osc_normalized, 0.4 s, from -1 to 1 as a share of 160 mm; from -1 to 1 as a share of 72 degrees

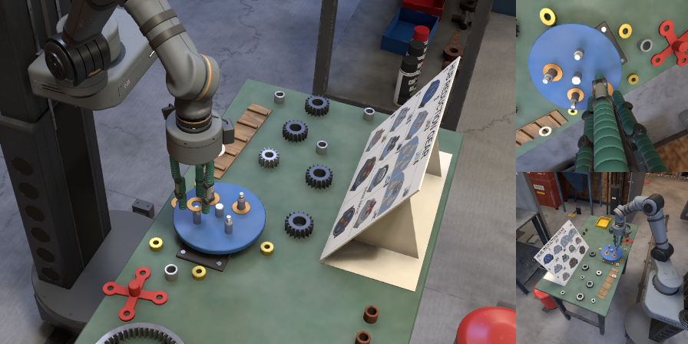R 437 -279 102, -1 0 -100, 13 -99 0, 36. Base. Camera 854 -1175 1135, -22 68 -70, 94 34 3

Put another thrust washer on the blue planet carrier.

[0.002, -0.004, -0.071, 0.000, 0.000, 0.000, 0.50, 0.000, 0.000, 0.000]
